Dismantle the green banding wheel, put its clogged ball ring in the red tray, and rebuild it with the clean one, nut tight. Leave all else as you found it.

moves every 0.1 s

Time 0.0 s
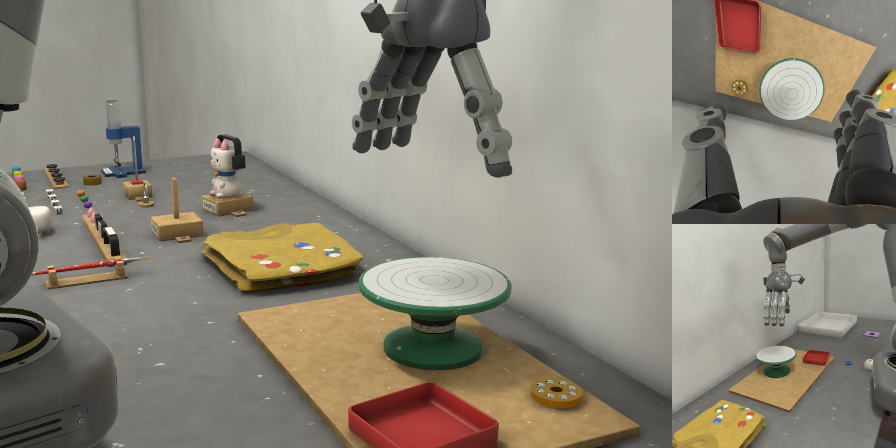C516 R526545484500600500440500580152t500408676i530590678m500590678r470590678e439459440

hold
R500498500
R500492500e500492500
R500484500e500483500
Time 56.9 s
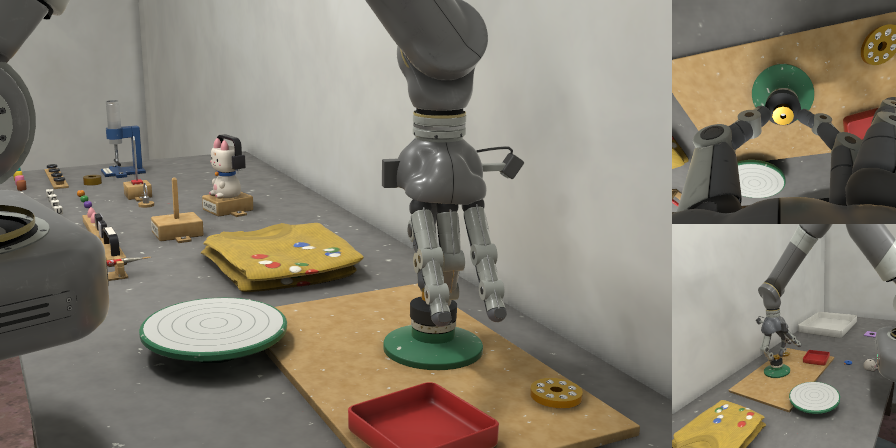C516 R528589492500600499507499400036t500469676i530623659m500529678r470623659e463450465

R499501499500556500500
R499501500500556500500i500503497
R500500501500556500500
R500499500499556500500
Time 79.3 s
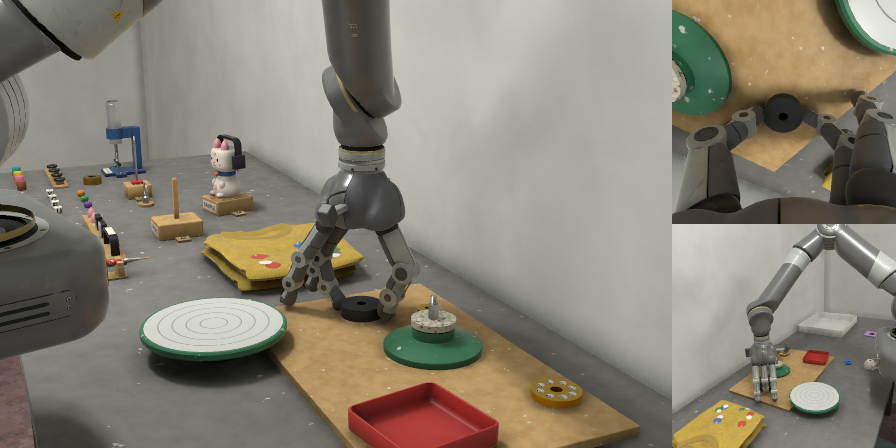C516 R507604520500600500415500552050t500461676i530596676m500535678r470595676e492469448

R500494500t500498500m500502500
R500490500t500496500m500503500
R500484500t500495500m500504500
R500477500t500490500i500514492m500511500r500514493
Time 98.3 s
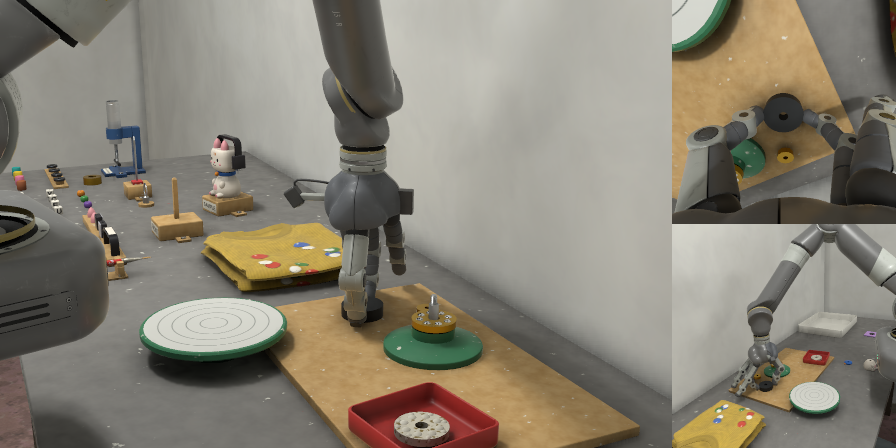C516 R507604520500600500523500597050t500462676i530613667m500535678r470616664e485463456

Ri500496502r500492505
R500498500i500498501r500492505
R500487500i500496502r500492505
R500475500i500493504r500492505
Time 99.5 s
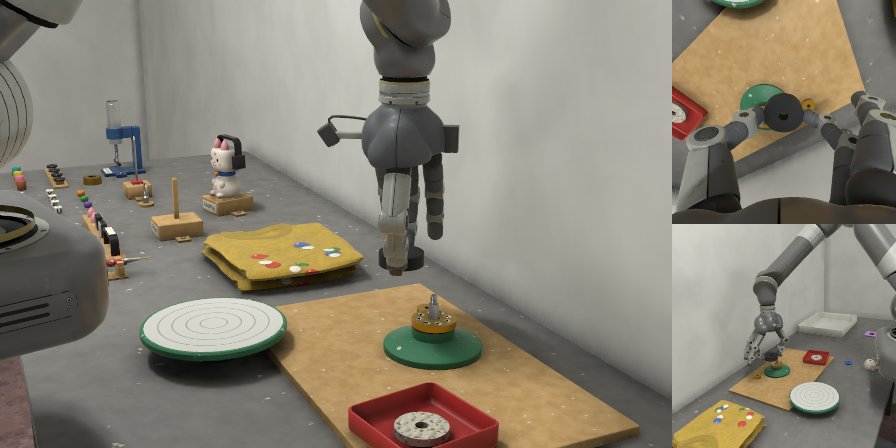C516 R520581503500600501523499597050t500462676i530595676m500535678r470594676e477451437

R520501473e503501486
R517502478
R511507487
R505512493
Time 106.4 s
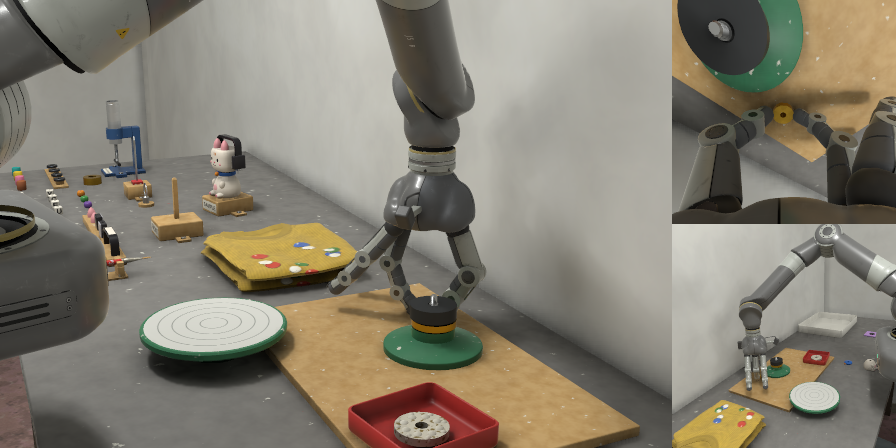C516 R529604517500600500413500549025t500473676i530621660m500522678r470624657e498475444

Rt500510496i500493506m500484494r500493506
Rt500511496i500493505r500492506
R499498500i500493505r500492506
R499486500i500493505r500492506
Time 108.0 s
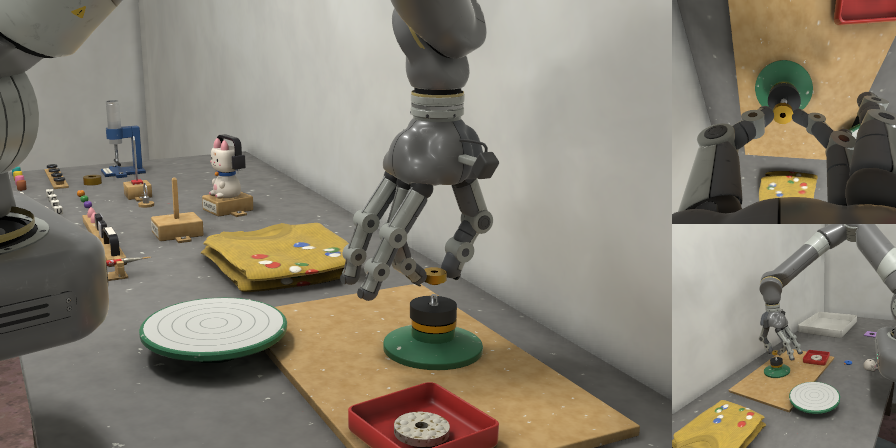C516 R527584493500600500410500457024t500474676i530602674m500521678r470594676e489463418

R500503499i500499500
Ri500498500
hold
Ri500496502
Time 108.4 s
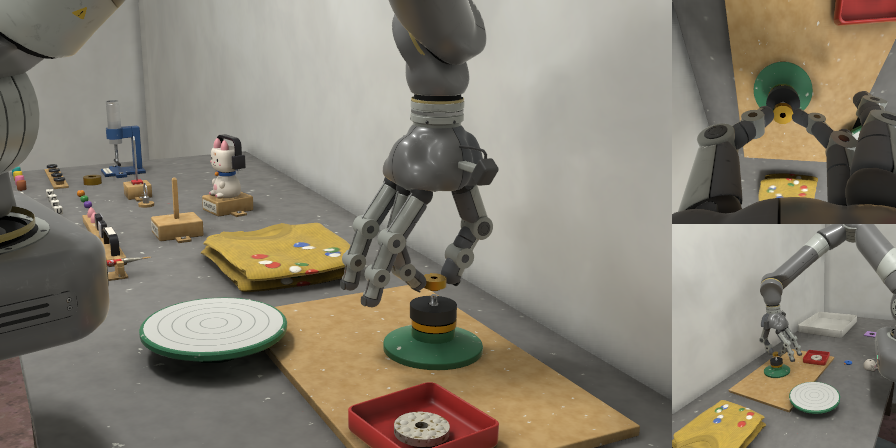C516 R527585492500600500410500457024t500474676i530597675m500521678r470594676e489463418

R500502500
R501504500
R501506500
R500506500
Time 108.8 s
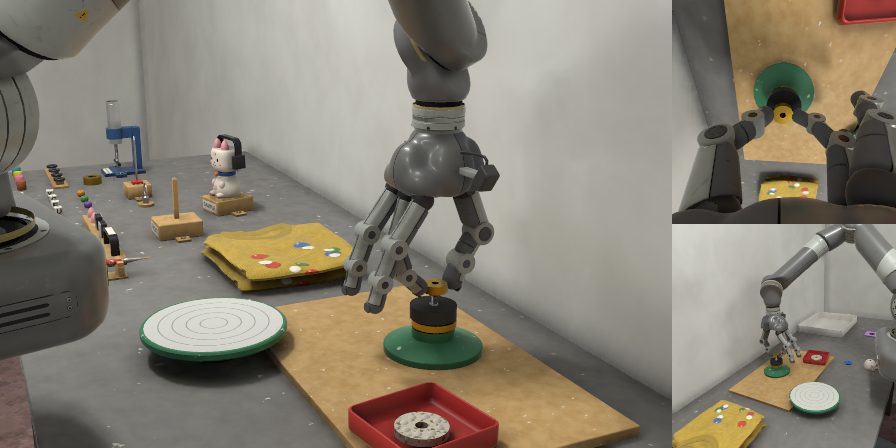C516 R528587492500600500410500457024t500474676i530595676m500521678r470594676e490464418

R499505500
R500504500
R500502500
hold
hold
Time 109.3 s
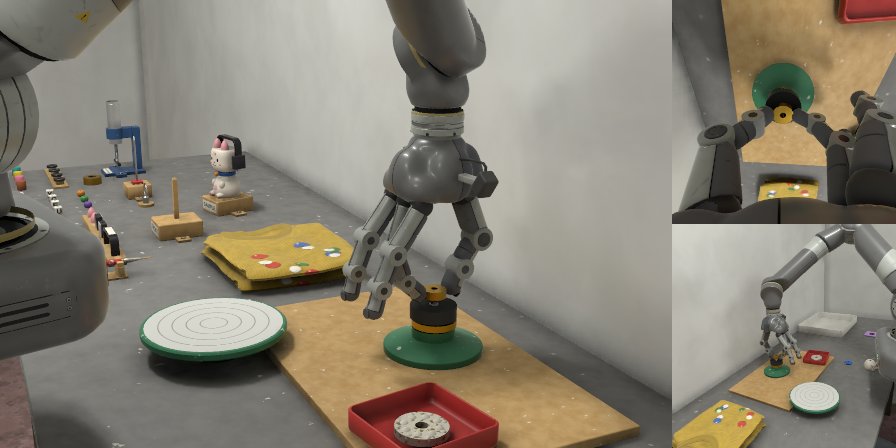C516 R527588492500600500410500457024t500474676i530595676m500521678r470594676e491465418

R500501500500522500500e488485520
R500500500500544500500e477473537
R500499501499551500500
R501500501500552500500
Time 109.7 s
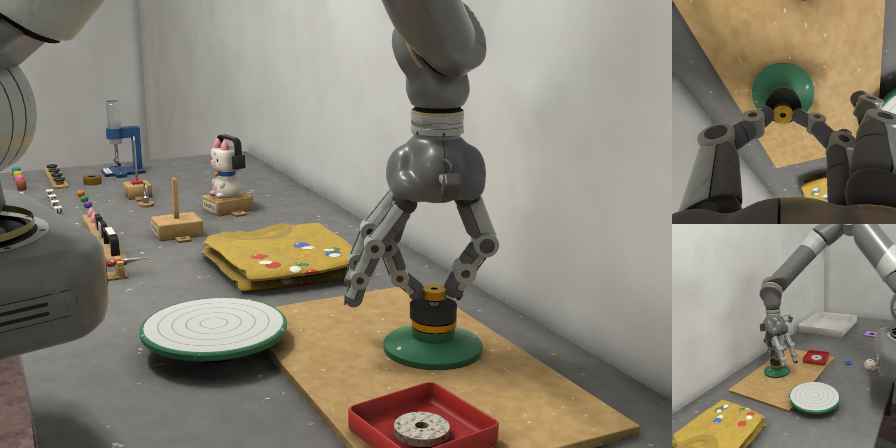C516 R527588492500600500400500509023t500474676i530595676m500521678r470594676e484457429

R501500500500552500500
R500499500500552500500
R501500500500553500500
R501500500500553500500
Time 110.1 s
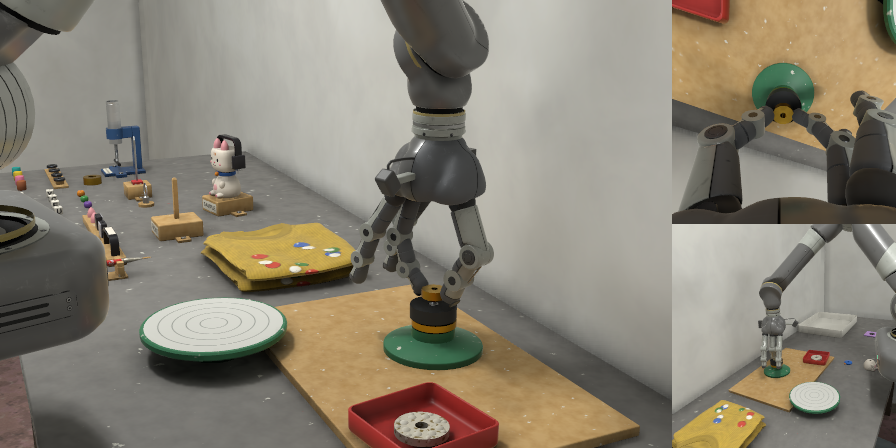C516 R528588493499600500438499578024t500474675i530595676m500521678r470594676e480454435

R501500500500553500500
R500500500500554500500
R500500500500554500500
R501500500500553500500
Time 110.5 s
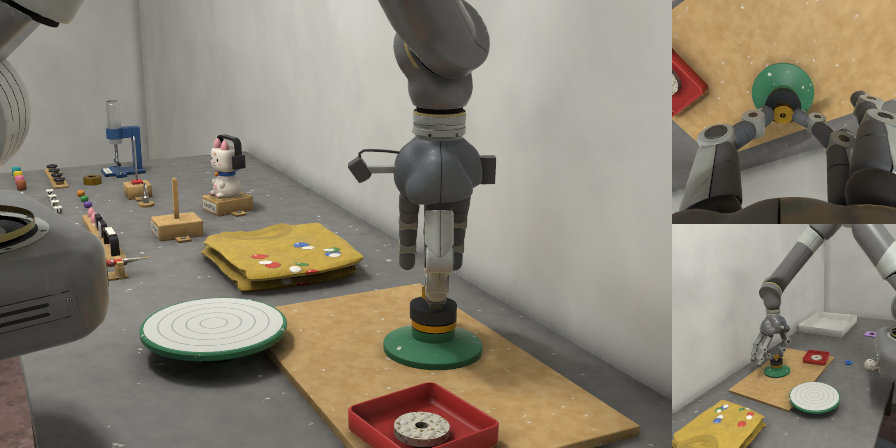C516 R528588492500600501516499599023t500474676i530595676m500521678r470594676e476451442

R500500499500553500500
R500500499500553500500
R500500499500554500500
R500500499500555500500
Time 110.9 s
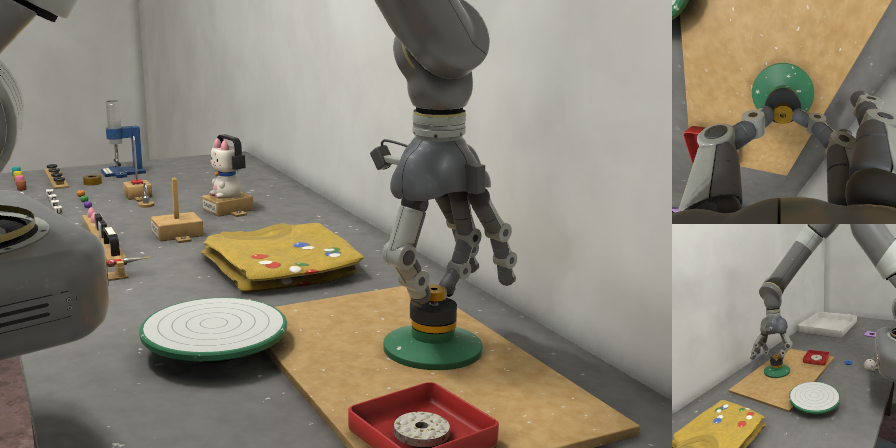C516 R528588492500600501583499555023t500474675i530595676m500521678r470594676e472450448

R500500499500555500500
R500500499499555500500
R500500499500556500500
R500500500500556500500e493499512
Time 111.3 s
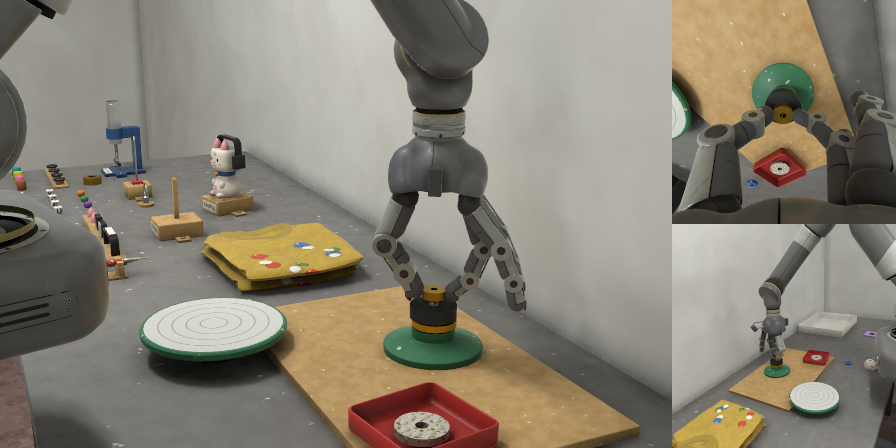C516 R528588492500600500596500473023t500474676i530595676m500521678r470594676e468449455

R499500500500556500500
R499500500500556500500
R499500500500556500500
R499500500500556500500
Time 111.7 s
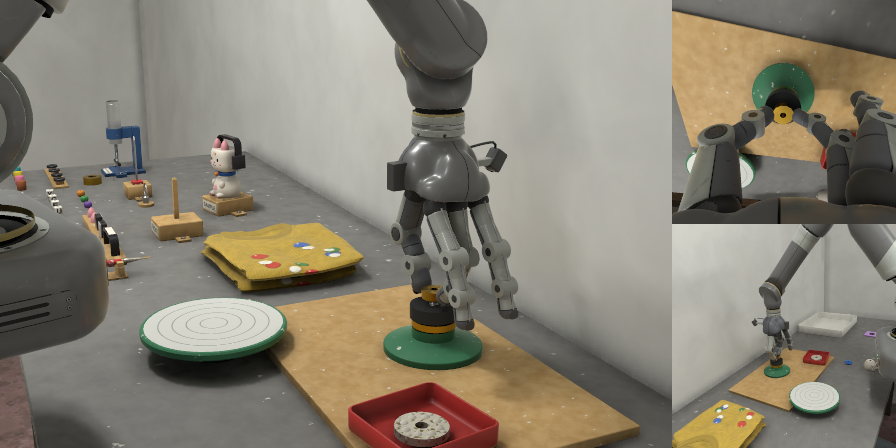C516 R528588492500600500541500409023t500474676i530595676m500521678r470594676e465449462

R500500500499556500500
R500500500499556500500
R499500500500556500500
R499500500500556499500e491503514
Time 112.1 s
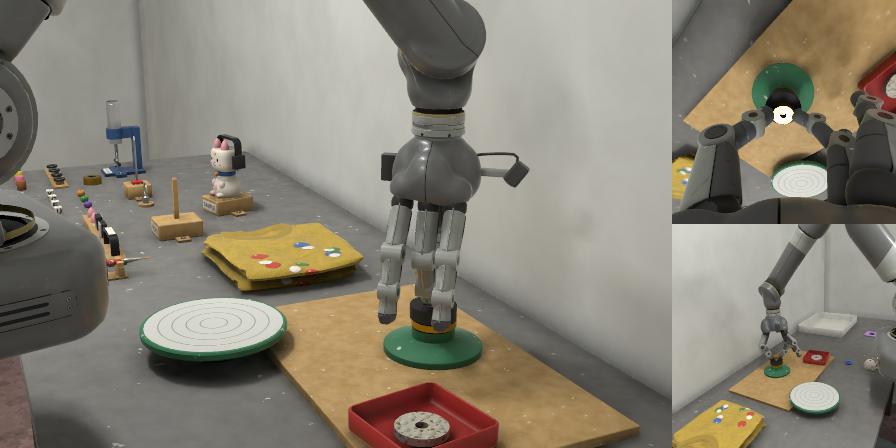C516 R528588492500600499467499406024t500474676i530595676m500521678r470594676e461450470

R500500500500556500500
R500500500500556500500
R500500501499551500500
R500500500499530500500
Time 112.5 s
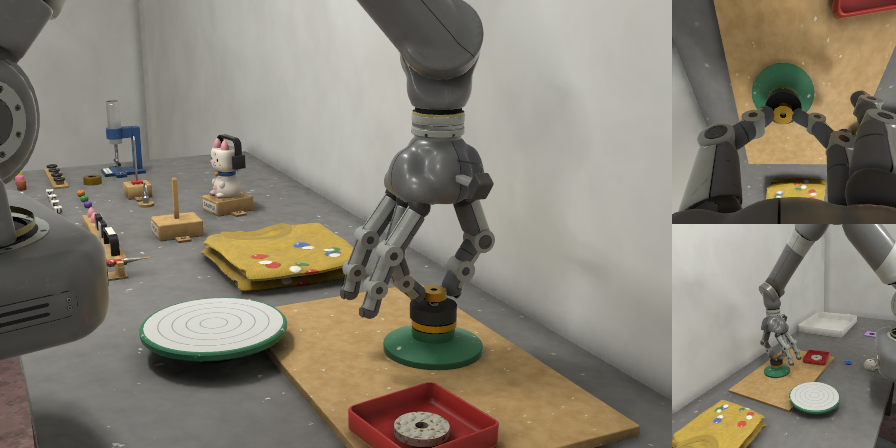C516 R527588492499600500404499472024t500474675i530595676m500521678r470594676e456453477

R500500500
hold
hold
R500500500500501500500t500507498m500489496
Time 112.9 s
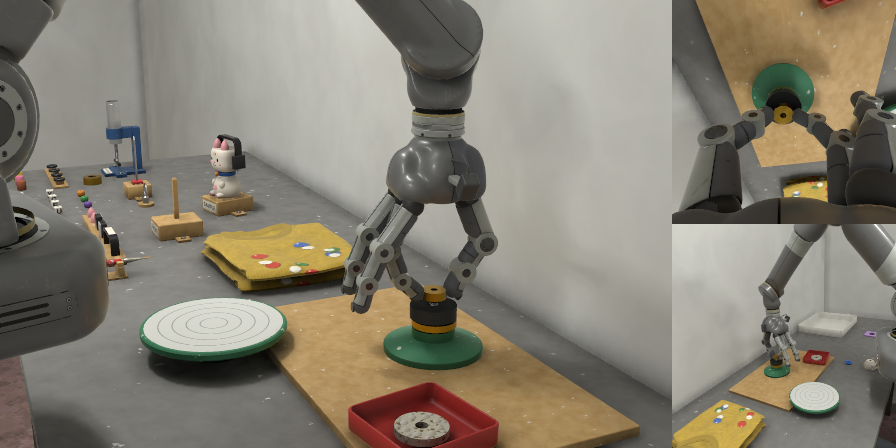C516 R527588492499600499402499480024t500474675i530595676m500521678r470594676e456453478

Rt500502499m500497499
R500499499t500499500m500501500
Rt500498500m500502500
Rt500497500m500503500
Rt500495500i500502499m500505500r500502499
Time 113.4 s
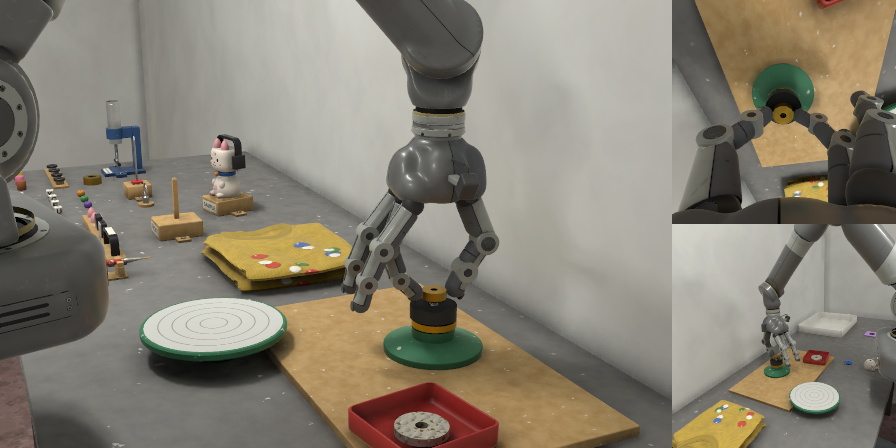C516 R528588492499600500402499481029t500472676i530595676m500524678r470594676e456453478

R500500500t500495500i500515491m500506500r500516492
Rt500498500i500517491m500504500r500520489
Ri500516490
Ri500516489r500516489
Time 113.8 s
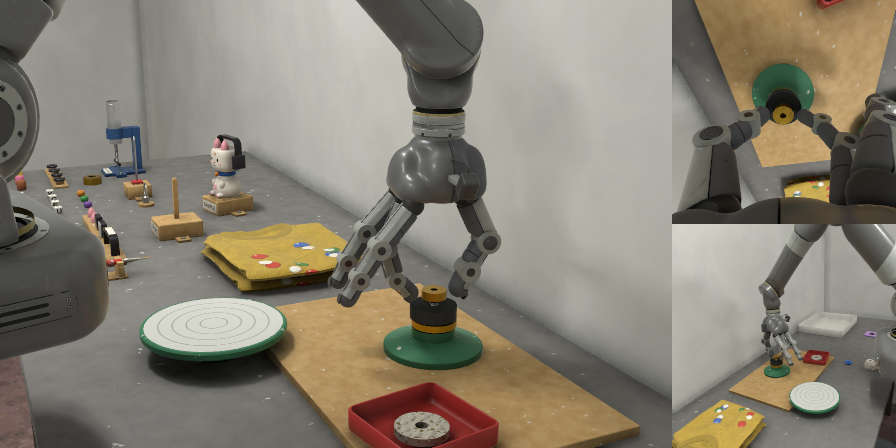C516 R528588492499600500402499481037t500468676i530613667m500529678r470611667e456453478

Ri500511491
Ri500512490r500509493
R500500500500496500500e498501503
R500500500500480500500i500503497
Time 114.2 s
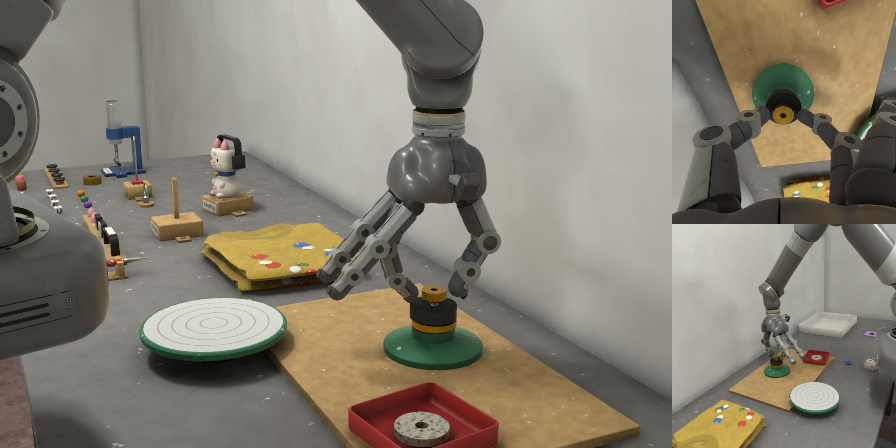C516 R528588492499600500402499478037t500468676i530624658m500529678r470623658e456453478

R500501500500465500500r500501499
R501500499501456500500r500501499
R501500499501450500500
R500500499500446500500
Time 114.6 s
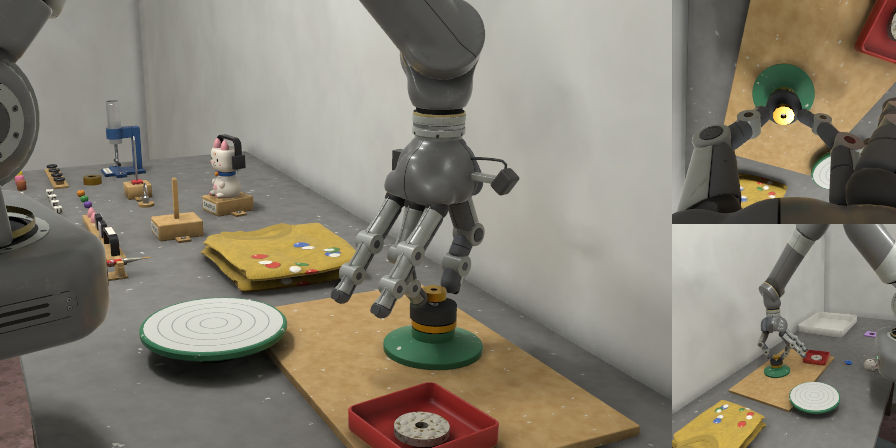C516 R528588492500600500436500424037t500468676i530624657m500529678r470624657e459451473

R500500500500444500500
R501499500500444500500
R501499500500444500500
R500500500500444500500
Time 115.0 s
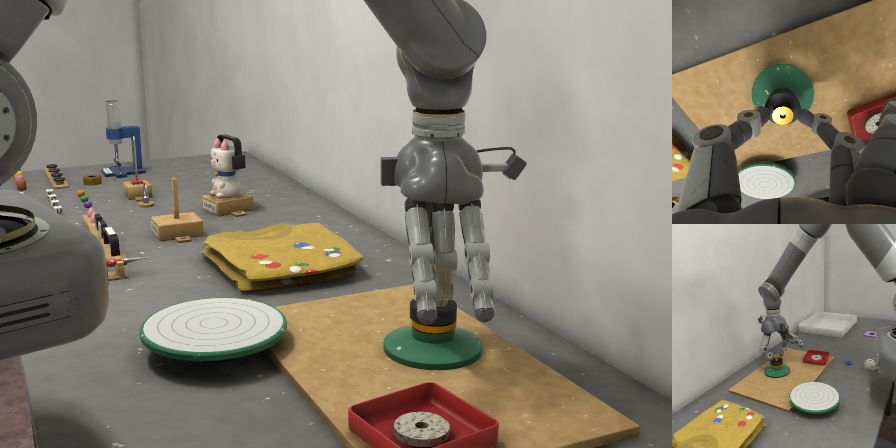C516 R528588492500600499517499401037t500468676i530624657m500529678r470625657e463450466

R500500500500444500500
R500500500500444500500
R501500500500444501500
R500500501500444501500
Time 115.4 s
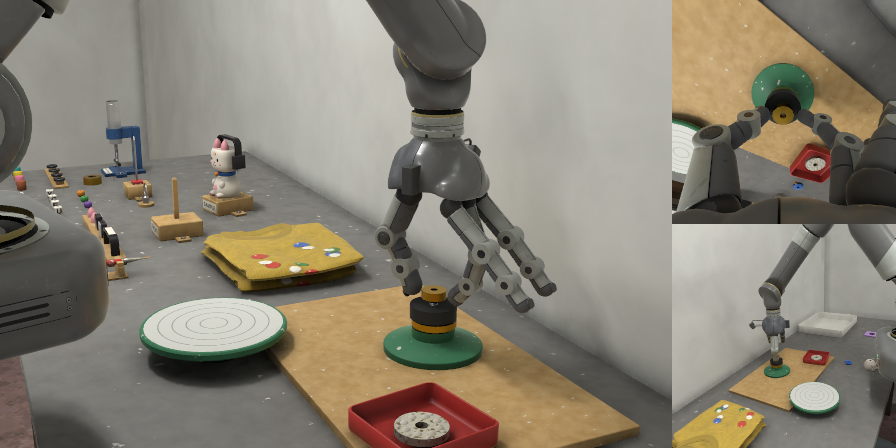C516 R528588492501600499586499449037t500468676i530624657m500529678r470625657e466449459

R500500501500444500500
R500499500500445500500
R500499500500444501500
R500500500500445501500
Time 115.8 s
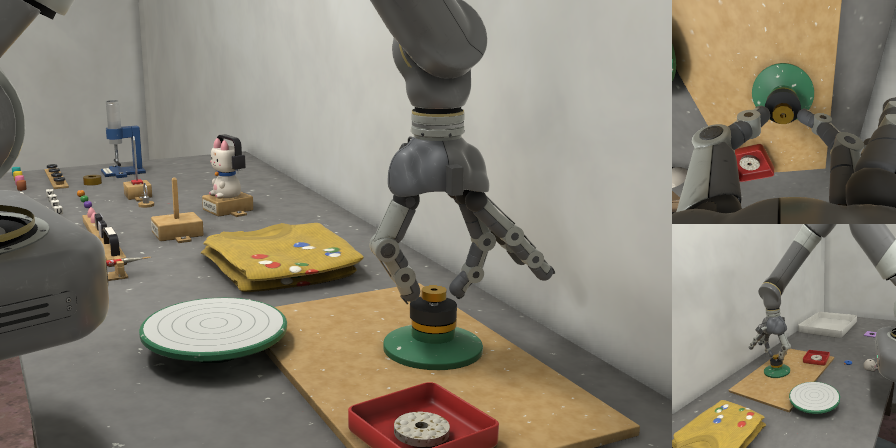C516 R528588492501600500594500534037t500468676i530624657m500529678r470625657e470449453

R500501500501446500500e511502482
R499500500501446500500
R500500500500447500500
R500500500500447500500
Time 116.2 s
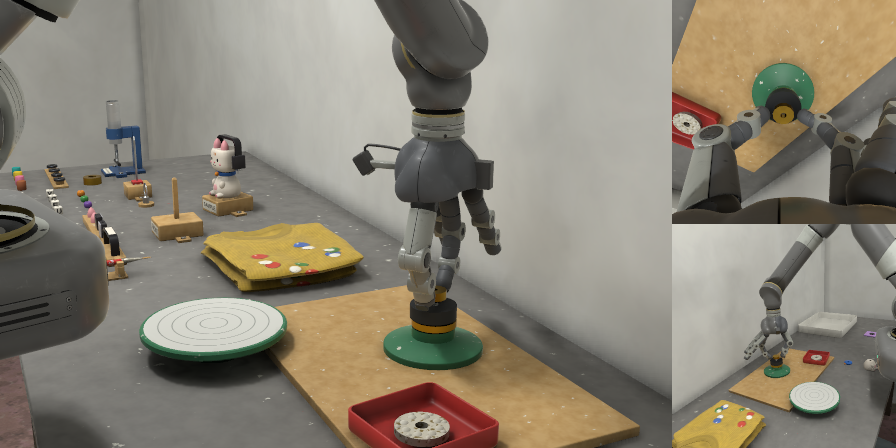C516 R528588492501600501538499592037t500468676i530624657m500529678r470625657e474450445

R499500500500447500500
R499500500500447500500
R500500500500447500500
R500500500500447500500
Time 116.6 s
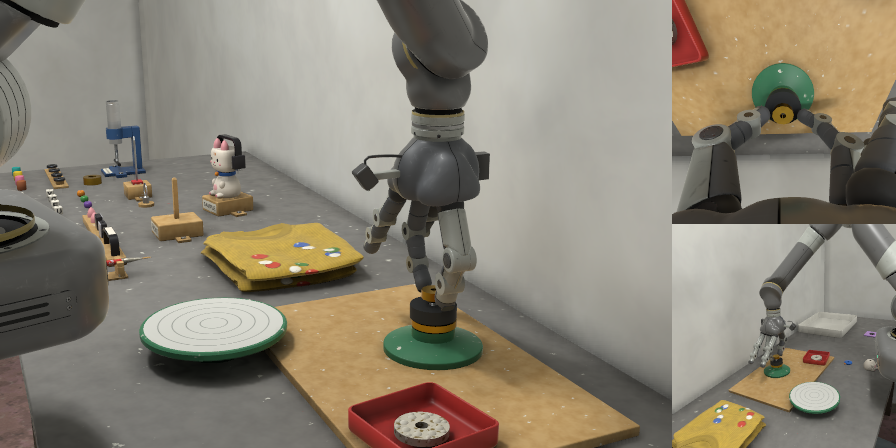C516 R528588493500600501458499591037t500468676i530624657m500529678r470625657e478452439

R500500499500447500500
R500500499500447500500
R500500500500447500500
R500500500500447500500e510509485
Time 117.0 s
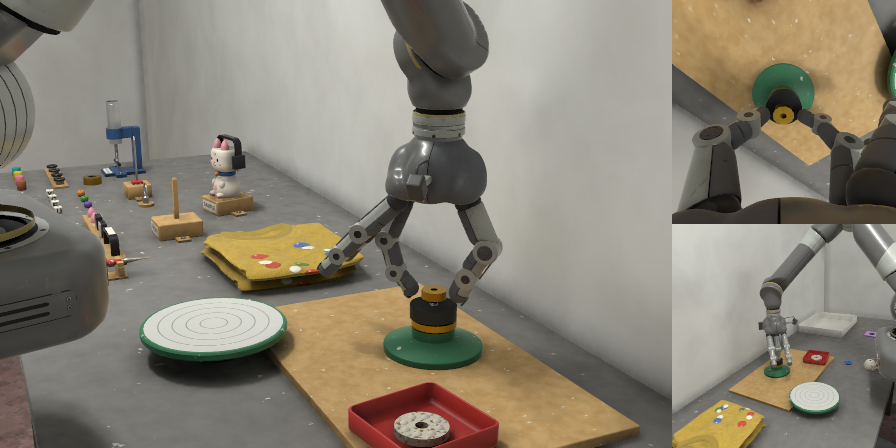C516 R528588492500600501405499530037t500468676i530624657m500529678r470625657e482455433

R499501499499447500500e516515477
R499501499500447500500e524525465
R501500500500463500500e520522470
R502499500500486500500
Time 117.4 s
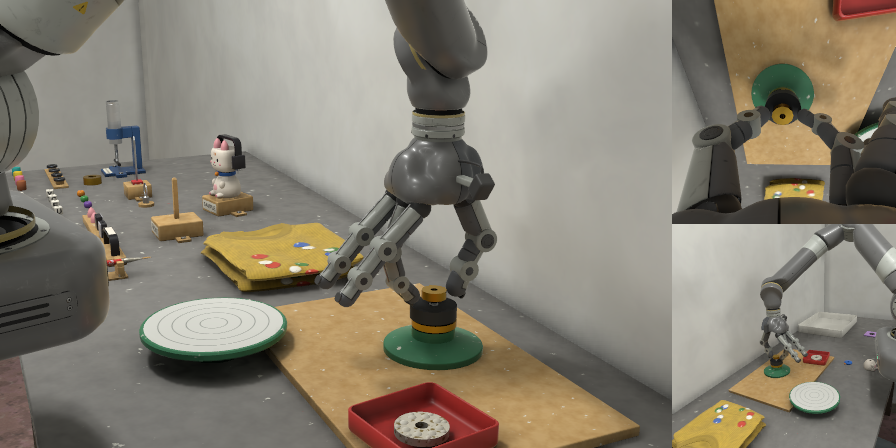C516 R528588492499600500409499459037t500468676i530624657m500529678r470625657e490463421

hold
hold
Rt500501500m500498500
Rt500510500m500490500
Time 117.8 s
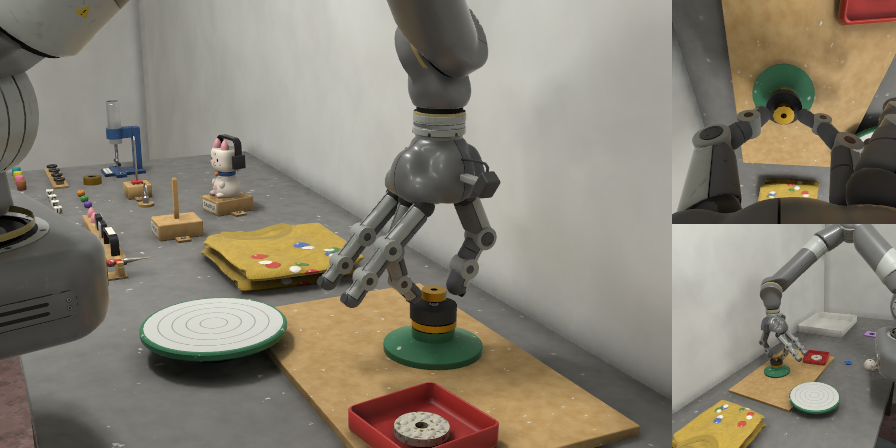C516 R528588492499600500410499457037t500468676i530624657m500529678r470625657e490463420

R499500500t500502500m500497499
Rm500499500
Rt500501499m500497499
Rt500506499i500497503m500491498r500497503
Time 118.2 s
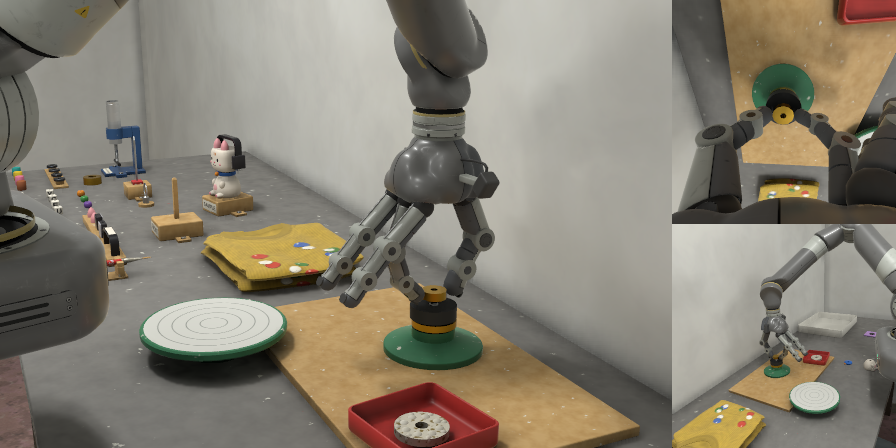C516 R528588492499600500410499457028t500472676i530624657m500524678r470625657e490463420

Rt500510498i500493506m500486496r500493506
Rt500510497m500485495r500493506
Rt500510497i500492506r500492506
R499501500500515500500i500492506r500492506e491490513
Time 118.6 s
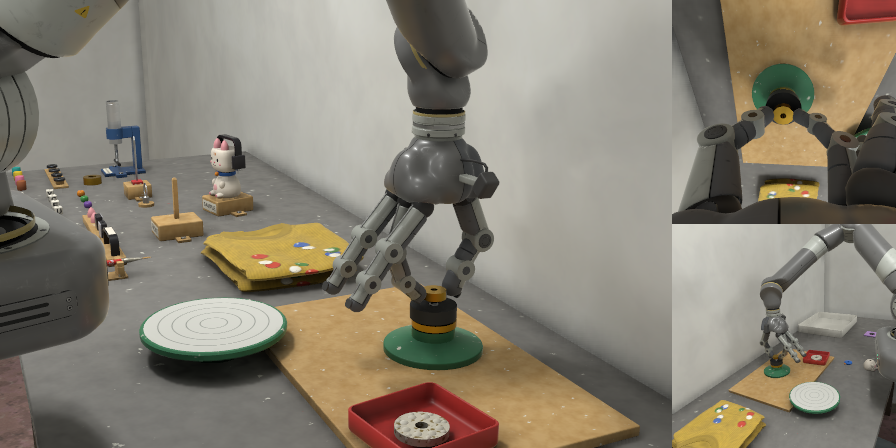C516 R528588492499600500408499460025t500474676i530616664m500522677r470616664e490463420

R499501500500537500500i500492506r500492506e479477532
R499500501500549500500i500492505r500492505e479478532
R499500501500553500500i500492505r500492505
R500500500500554500500i500492505r500492505
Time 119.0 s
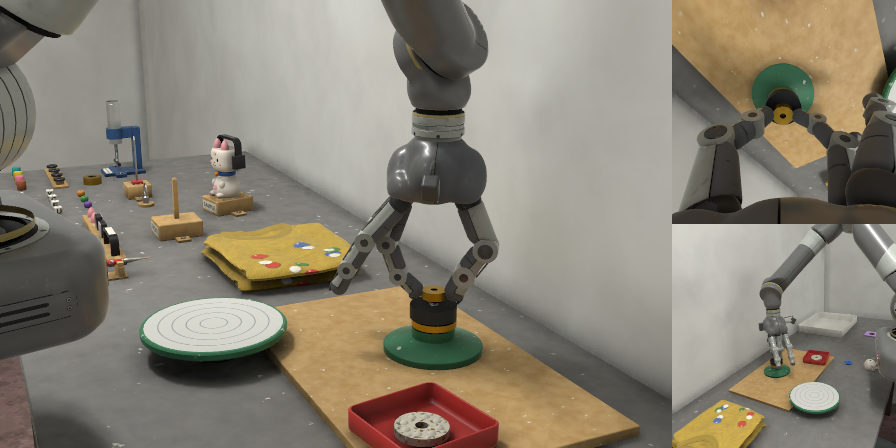C516 R527588492499600500406499534024t500474676i530606670m500522677r470607670e482455432

R500500500500554500500i500492505r500492505
R500500500500553500500
R500500500500553500500
R500500500500554500500
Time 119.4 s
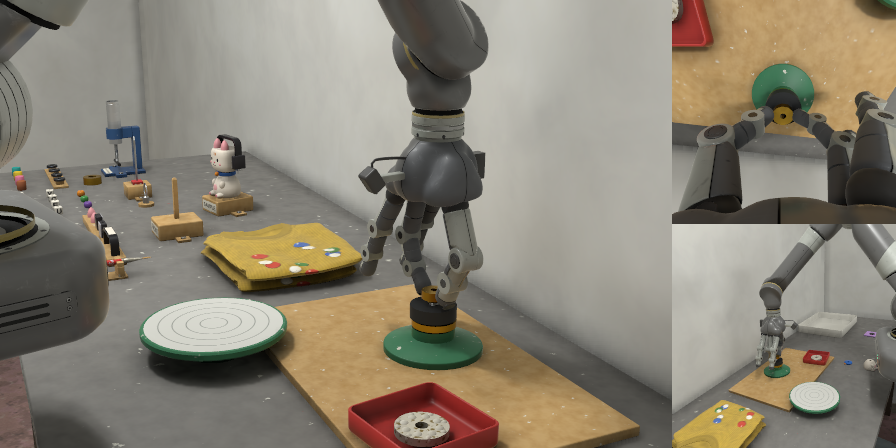C516 R528588492500600501461499592024t500474676i530600675m500522677r470600675e478452438

R500500500500553500500
R500500500500553500500
R500500500500554500500
R500500500500554500500
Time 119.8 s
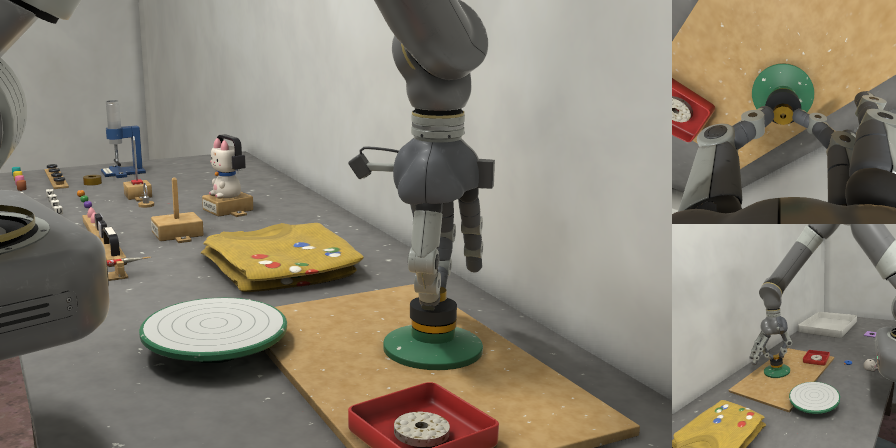C516 R528588492500600501542499591024t500474676i530600675m500522677r470600675e474450445

R500500499500553500500
R500500499500553500500
R500500499500554500500
R500500499500556500500e493499512
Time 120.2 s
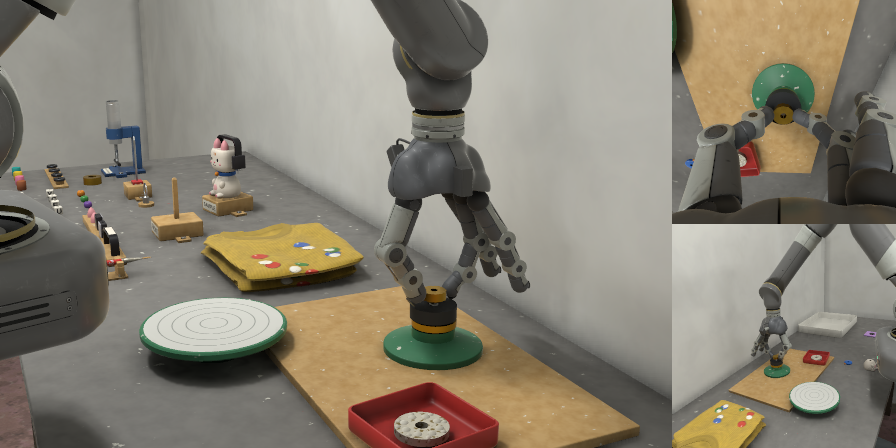C516 R528588492501600500595499530024t500474676i530600675m500522677r470600675e470449452

R500500499500556500500
R499500499500556500500
R499500500500556500500
R499500500500556500500
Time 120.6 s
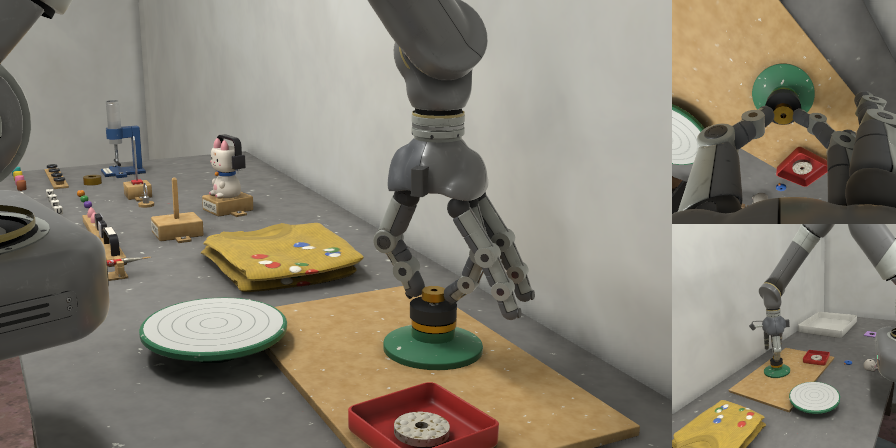C516 R528589492500600500584500446024t500474676i530600675m500522677r470600675e467449458

R499500499500556500500
R499500499500556500500
R499500500500556500500
R499500500500556500500
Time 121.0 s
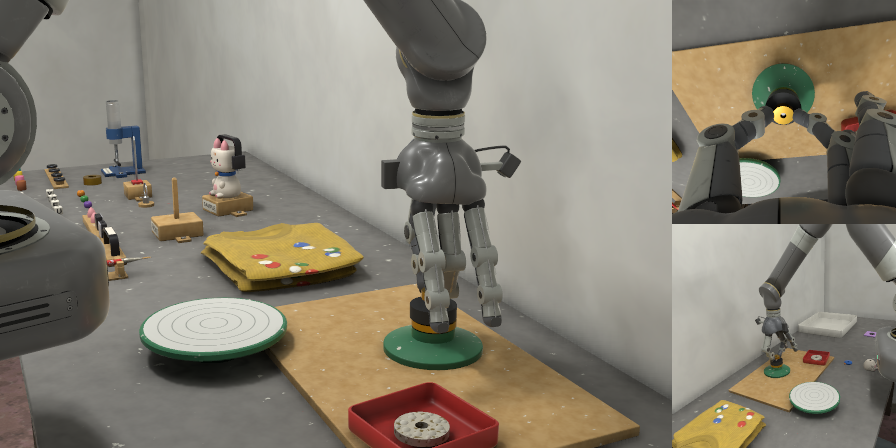C516 R528589492500600500513500401024t500474676i530600675m500522677r470600675e463450465

R499500500499556500500e492503515
R499500500499556500500
R499500500500556500500
R499500500500556500500
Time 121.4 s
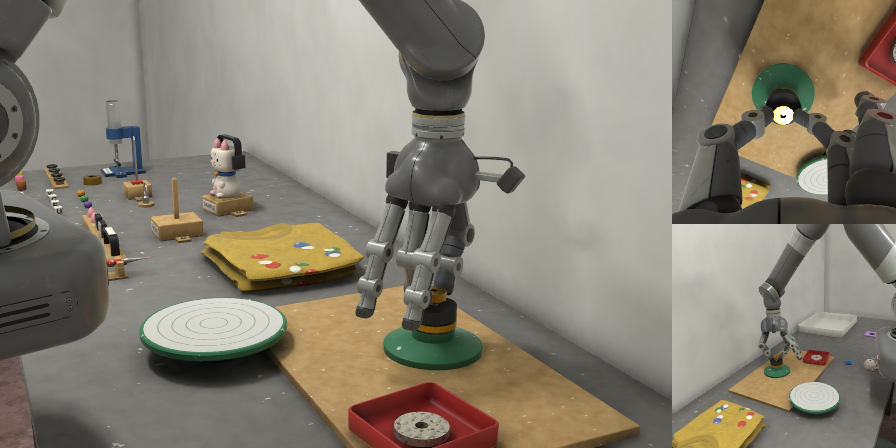C516 R528589492500600500432500426024t500474676i530600675m500522677r470600675e459451472

R499500500500556500500
R499500500500553500500
R499500500500534500500
R499500500499512500500
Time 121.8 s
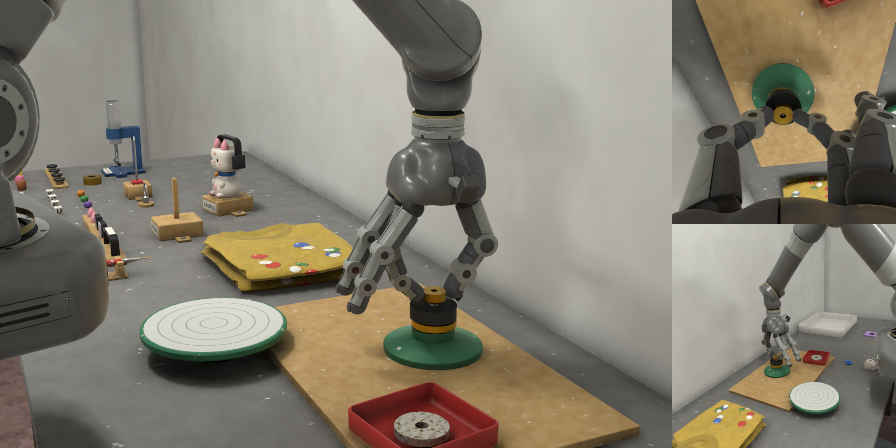C516 R527589492500600500402500481024t500474676i530600675m500521677r470600675e455454480

hold
R500500500500499500500
hold
Rt500508498m500489497
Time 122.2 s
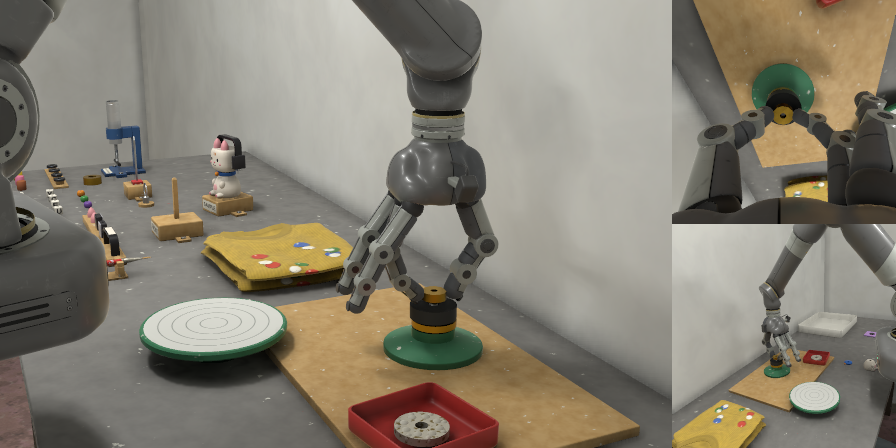C516 R527589492499600500402499481024t500474676i530600675m500522677r470600675e455454480

Rt500503499m500496499
R499499500t500499500m500501500
Rt500498500m500502500
R500500500500498500500t500497500m500503500e498501503
R500500500500484500500t500496500m500504500e500501501
